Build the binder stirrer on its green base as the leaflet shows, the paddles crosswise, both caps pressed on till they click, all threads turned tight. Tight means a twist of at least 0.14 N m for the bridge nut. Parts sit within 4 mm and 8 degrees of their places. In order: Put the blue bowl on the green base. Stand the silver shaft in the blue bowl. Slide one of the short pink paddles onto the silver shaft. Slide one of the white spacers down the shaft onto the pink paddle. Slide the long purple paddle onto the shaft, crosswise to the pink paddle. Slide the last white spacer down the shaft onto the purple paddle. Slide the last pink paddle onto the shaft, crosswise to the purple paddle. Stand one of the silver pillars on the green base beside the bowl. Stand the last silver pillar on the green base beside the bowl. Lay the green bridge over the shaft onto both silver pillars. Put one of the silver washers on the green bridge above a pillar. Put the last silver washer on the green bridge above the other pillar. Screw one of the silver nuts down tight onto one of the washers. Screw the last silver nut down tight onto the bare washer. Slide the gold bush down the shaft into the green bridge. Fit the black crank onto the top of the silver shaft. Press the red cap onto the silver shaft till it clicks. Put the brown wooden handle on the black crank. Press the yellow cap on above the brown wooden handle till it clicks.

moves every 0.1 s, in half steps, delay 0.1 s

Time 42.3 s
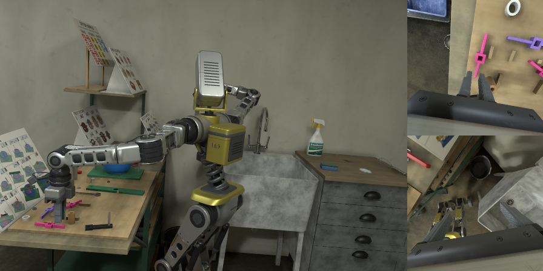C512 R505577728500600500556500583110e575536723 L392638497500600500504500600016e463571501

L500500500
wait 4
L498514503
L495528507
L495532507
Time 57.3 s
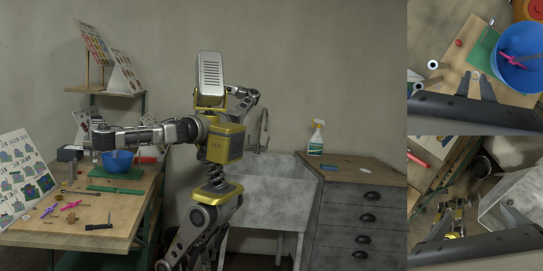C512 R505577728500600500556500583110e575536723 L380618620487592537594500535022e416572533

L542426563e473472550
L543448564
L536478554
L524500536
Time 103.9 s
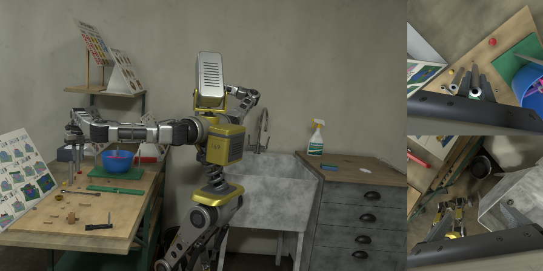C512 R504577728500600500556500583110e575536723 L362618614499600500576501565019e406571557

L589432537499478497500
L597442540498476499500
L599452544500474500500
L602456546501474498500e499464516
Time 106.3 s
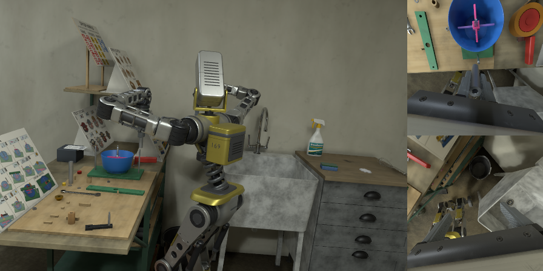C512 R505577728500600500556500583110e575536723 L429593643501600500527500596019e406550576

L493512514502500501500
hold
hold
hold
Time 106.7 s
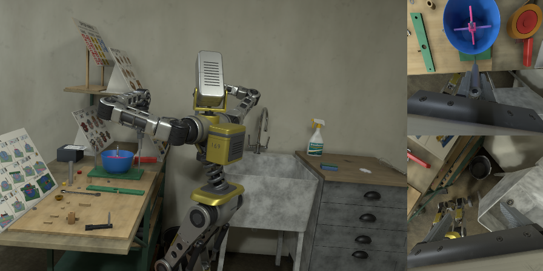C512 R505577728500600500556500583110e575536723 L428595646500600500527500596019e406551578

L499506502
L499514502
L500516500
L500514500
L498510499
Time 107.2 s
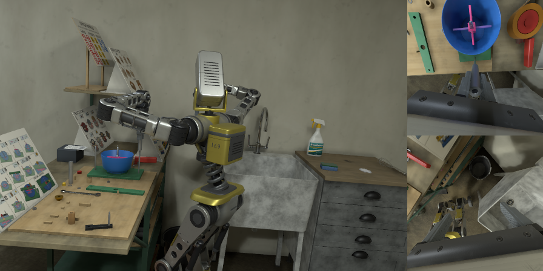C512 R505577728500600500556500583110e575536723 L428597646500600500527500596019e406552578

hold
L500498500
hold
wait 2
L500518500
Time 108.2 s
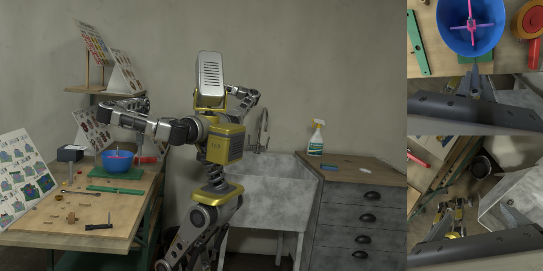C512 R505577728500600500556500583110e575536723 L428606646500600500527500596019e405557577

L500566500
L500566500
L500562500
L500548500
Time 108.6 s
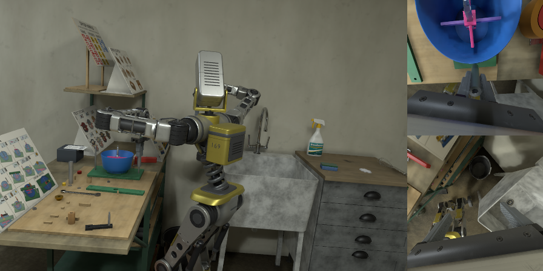C512 R505577728500600500556500583110e575536723 L428620646500600500527500596019e404564577

L500532500
L500514500
L500504500
hold
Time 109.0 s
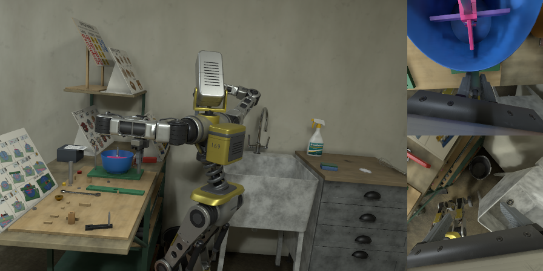C512 R505577728500600500556500583110e575536723 L428628646500600500527500596019e404568578

hold
L500502500500500500511
hold
hold
hold
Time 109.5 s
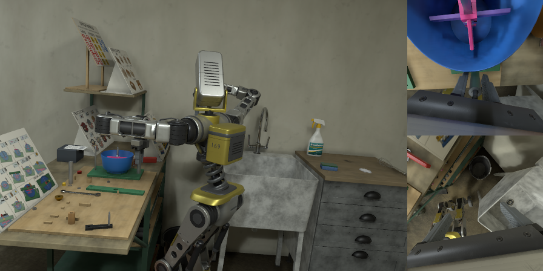C512 R505577728500600500556500583110e575536723 L428628646500600500527500596030e404568578

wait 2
L500480500
L500460500
L500438500
L500426500e503460499
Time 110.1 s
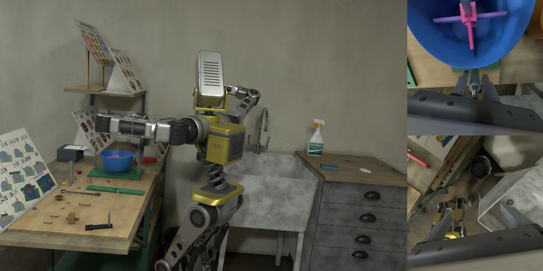C512 R505577728500600500556500583110e575536723 L428624646500600500527500596030e404566577

L498420499e506452499
L495428497e505462496
L475448483
L449468468
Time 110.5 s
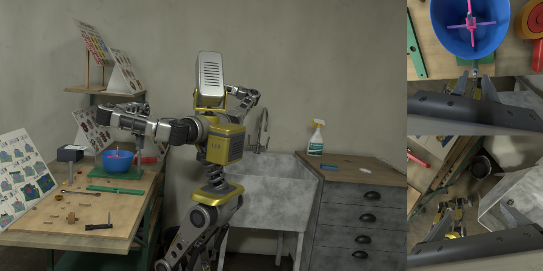C512 R505577728500600500556500583110e575536723 L428608645500600500527500596030e405557577

L427486450
L412496442
L405504437
L406508435499500502503
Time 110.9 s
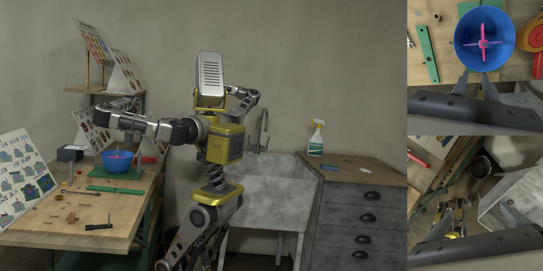C512 R505577728500600500556500583110e575536723 L413604636500600500527500596030e405558565

L406510435499500502500
L405512437
L405516437
L406518435
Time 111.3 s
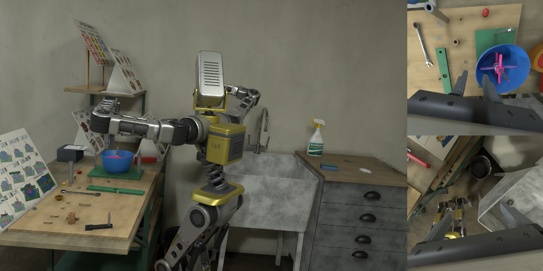C512 R505577728500600500556500583110e575536723 L392606622500600500527500596033e407561553

L406518435e508502478
L408522439
L415522444
L423524450
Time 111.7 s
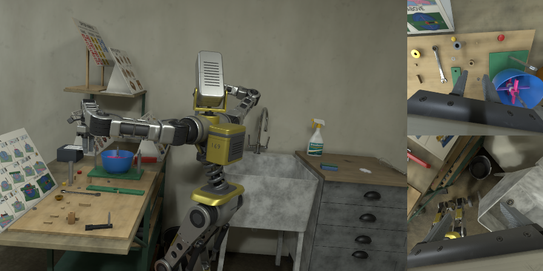C512 R505577728500600500556500583110e575536723 L372610609500600500527500596033e409563548

L443522463
L464520478
L484512491
hold
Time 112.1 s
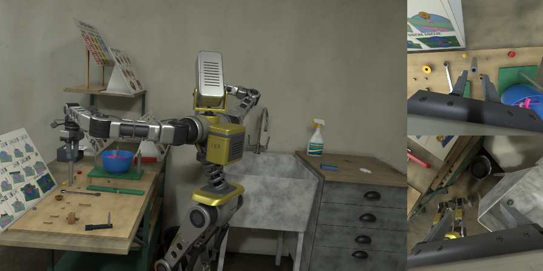C512 R505577728500600500556500583110e575536723 L359615600500600500527500596033e409565548

hold
hold
hold
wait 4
L500518500
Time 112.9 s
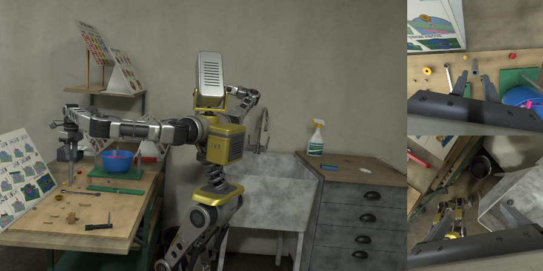C512 R505577728500600500556500583110e575536723 L359615600500600500527500596033e409565548

L500538500
L498558499
L498566499
L500556500
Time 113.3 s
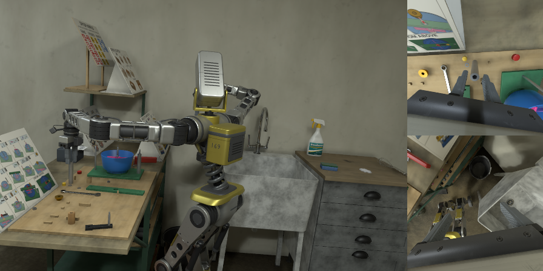C512 R505577728500600500556500583110e575536723 L359622600500600500527500596033e409568548

L499538502
L499518502
L500506500
hold
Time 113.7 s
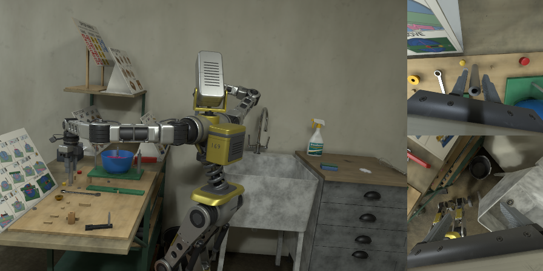C512 R505577728500600500556500583110e575536723 L358631600500600500527500596033e408571548

hold
L500500500500500500467
hold
hold
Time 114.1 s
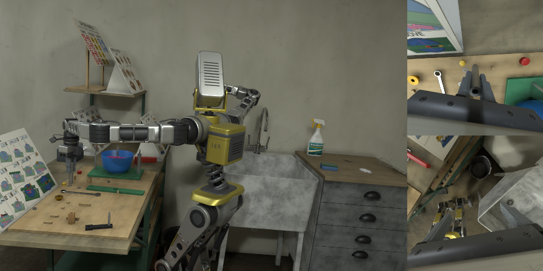C512 R505577728500600500556500583110e575536723 L358631600500600500527500596019e408571548

hold
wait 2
L500482500
L501462503
L505438513
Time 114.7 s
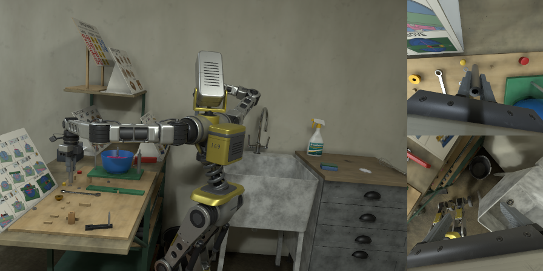C512 R504577728500600500556500583110e575536723 L358629600500600500527500596019e408570548

L511422530
L518416549
L523418562e491462538
L528424573
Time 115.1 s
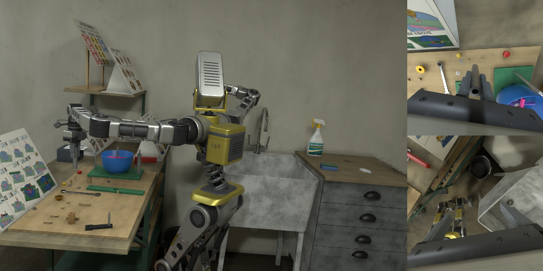C512 R505577728500600500556500583110e575536723 L361613608500600500527500596019e408565551

L529430578
L530436584
L532442585
L531452582
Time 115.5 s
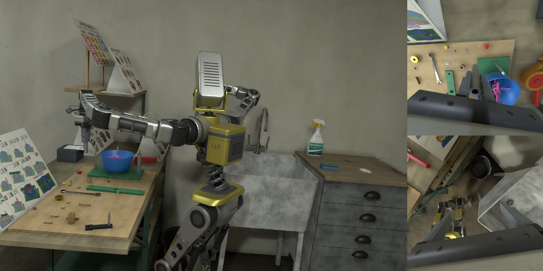C512 R504577728500600500556500583110e575536723 L368598625500600500527500596019e406558563

L527464574
L519480557
L514492536
L508500517
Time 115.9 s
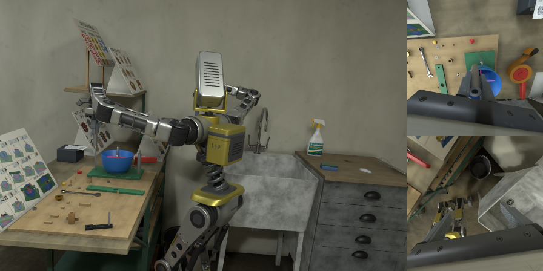C512 R505577728500600500556500583110e575536723 L373592639500600499527501596019e406554576

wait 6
L500498500
hold
hold
L494502508
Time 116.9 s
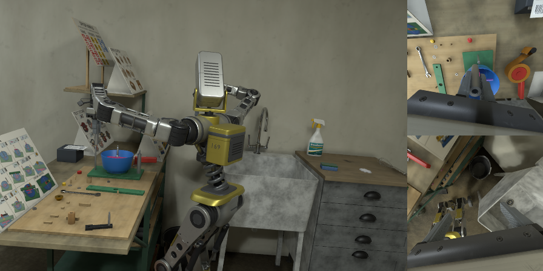C512 R505577728500600500556500583110e575536723 L374592640500600500527500596019e406554578

L491506516
L491510516
L492510512
L497506505
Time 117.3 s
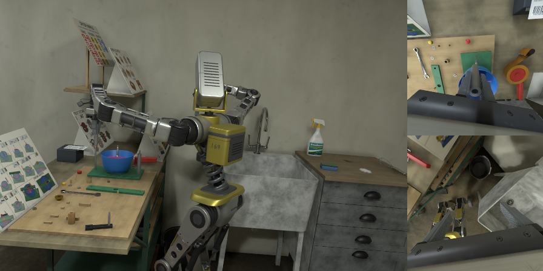C512 R504577728500600500556500583110e575536723 L372594643500600500527500596019e406554581

L499502502
hold
hold
L502506501
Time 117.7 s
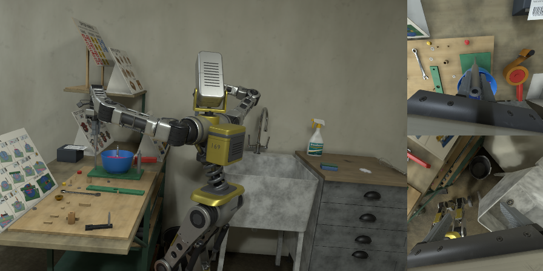C512 R505577728500600500556500583110e575536723 L372595643500600500527500596019e406555582

L502514501
L500518500
L500514500
L501508498
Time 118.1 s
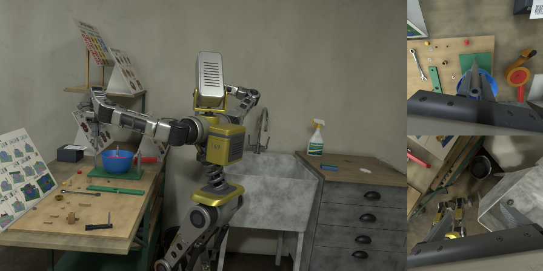C512 R504577728500600500556500583110e575536723 L372598644500600500527500596019e406556581

hold
hold
hold
L500518500
L500538500
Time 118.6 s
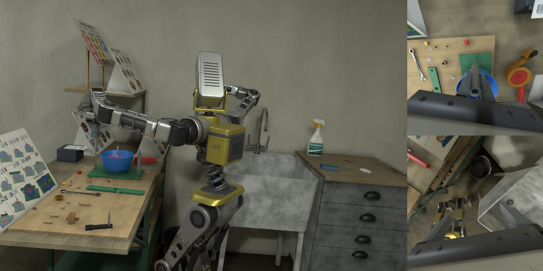C512 R505577728500600500556500583110e575536723 L372598644500600500527500596019e405557581

L500554500
L500562500
L500568500
L500566500
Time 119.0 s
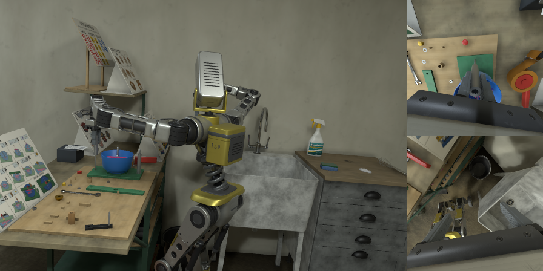C512 R505577728500600500556500583110e575536723 L372609644500600500527500596019e405562580

L500564500
L500562500
L500548500
L500532500
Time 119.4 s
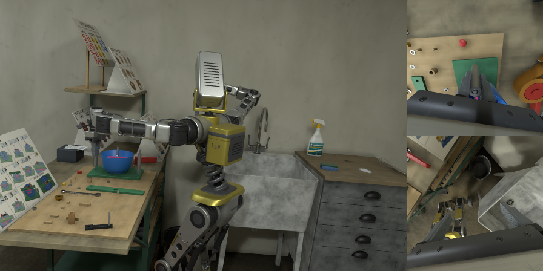C512 R505577728500600500556500583110e575536723 L372624644500600500527500596019e404568579

L500514500
hold
hold
L500502500500500500511
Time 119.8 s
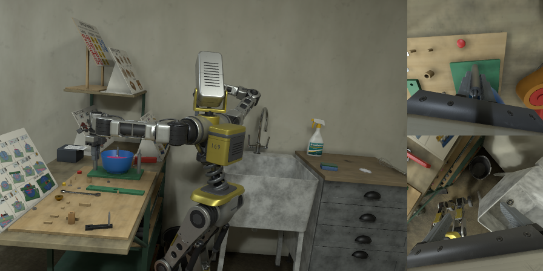C512 R505577728500600500556500583110e575536723 L372628644500600500527500596019e404570579

hold
hold
hold
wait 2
L500480500
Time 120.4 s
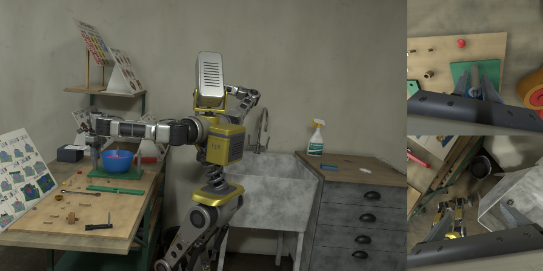C512 R505577728500600500556500583110e575536723 L372628644500600500527500596030e404570579

L500456500
L501432498
L503420495500500500503
L517422475501496498500
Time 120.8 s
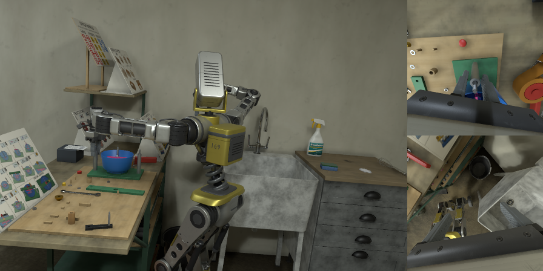C512 R505577728500600500556500583110e575536723 L372620643499600500527500596030e404566579

L535434449501494498505
L552464424500492500500e506482410
L562496409500490500505e514496391
L567522403498488499500e522510391
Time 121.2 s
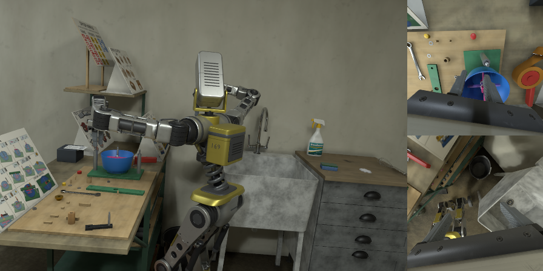C512 R505577728500600500556500583110e575536723 L379606634499600501523499597038e405561566

L567538403499488497504e530520392
L565548406499488497500
L563554408498488499504
L563560412498490499500
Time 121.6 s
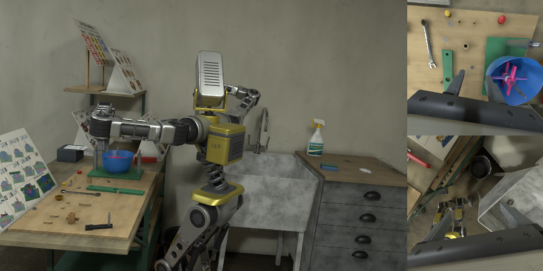C512 R505577728500600500556500583110e575536723 L392613613499600501514499599047e411564543

L561562415499490497503
L553564423499492497500
L545564434500492500500
L531554456500494500500
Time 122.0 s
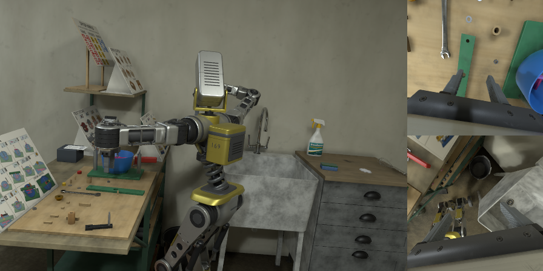C512 R505577728500600500556500583110e575536723 L405626595500600500507500600054e423569525

L517540475
L507522490
L502508497
hold
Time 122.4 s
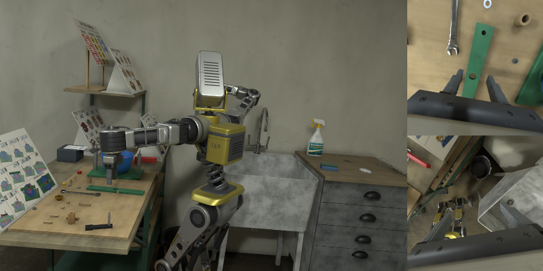C512 R505577728500600500556500583110e575536723 L409635588500600501504499600054e428570519

L500500500
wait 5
L500512500
L498524499
L498534499
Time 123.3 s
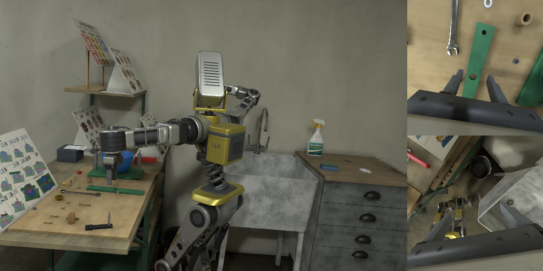C512 R505577728500600500556500583110e575536723 L409636588500600500504500600054e428570519

L500536500
L502532501
L500522500
L500512500
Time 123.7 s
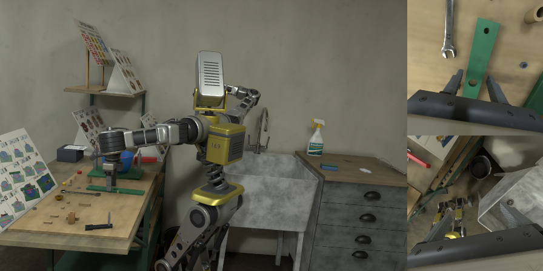C512 R505577728500600500556500583110e575536723 L409643588500600500505500600054e427572520

L500504500
hold
L500500500498500499460
L500500500498500499460
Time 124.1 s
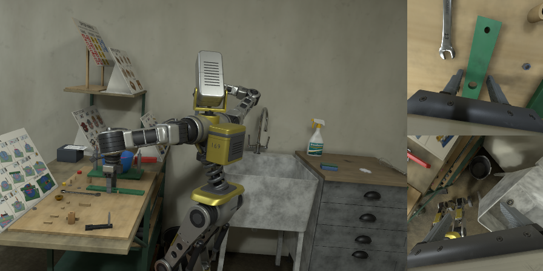C512 R505577728500600500556500583110e575536723 L409645588500600500505500600054e427572520

L500500500500500500460
L500500500500500500490
L500500500500500500490
L500500500500500500490
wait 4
L500480500
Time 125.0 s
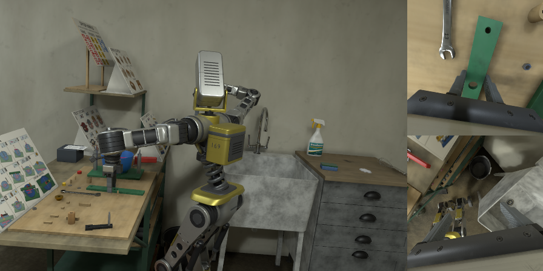C512 R505577728500600500556500583110e575536723 L409645588500600500504500600039e427572520

L498460503
L494436515
L490418532500498500500
Re500500500 L483412554500496500500e461482539
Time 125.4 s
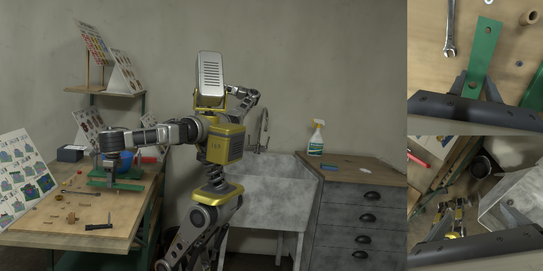C512 R505577728500600500556500583110e575536723 L409637589500600500504500600039e427571520

L477416569500496500500e449478557
L473420578500496500500e445476569
L474426584500496500500e446474582
L472432587500496500500e450472590
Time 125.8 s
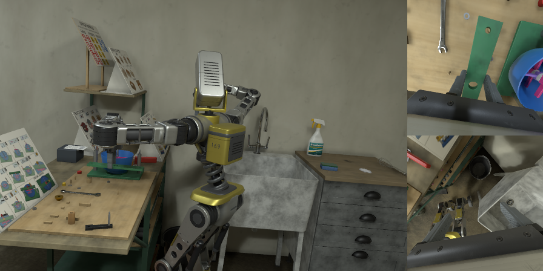C512 R505577728500600500556500583110e575536723 L404619603500600500501500600039e417567532

L470438589500496500500e459472588
L473448586500494500500e468470585
L474456580e476476581
L480474561502498501500
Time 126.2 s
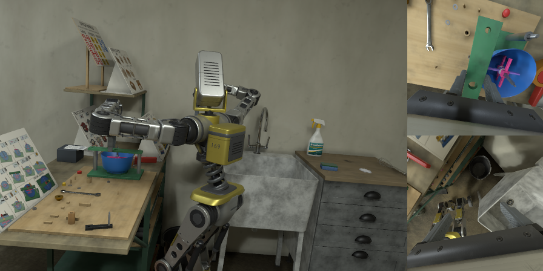C512 R504577728500600500556500583110e575536723 L398606622501600500498500600039e408561551

L487492540502498501500
L495500518
L498500506
hold
